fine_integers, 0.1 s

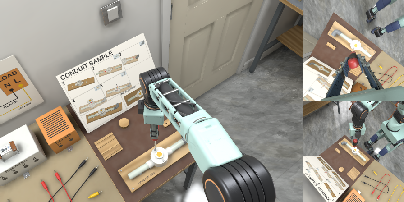R 526 65 243, 0 1 -100, -96 28 0, 31. Camera 109 147 1082, 54 -10 -84, -21 -98 -2
52643,6498,24323,-18833,25026,116,3119

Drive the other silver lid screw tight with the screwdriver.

52649,6471,24318,-24083,20055,147,2687
